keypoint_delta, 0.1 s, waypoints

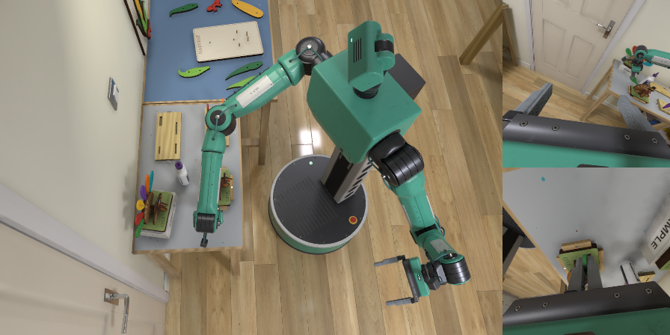R -149 1624 487, -2 90 43, -100 0 -4, 5. L 429 1332 175, -88 45 -14, -25 -20 95, 110. Base. Camera 1734, 1 92 39, 100 -1 0

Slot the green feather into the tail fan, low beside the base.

R500503511495502498505502498 L499500500501500501501499500 B500500500
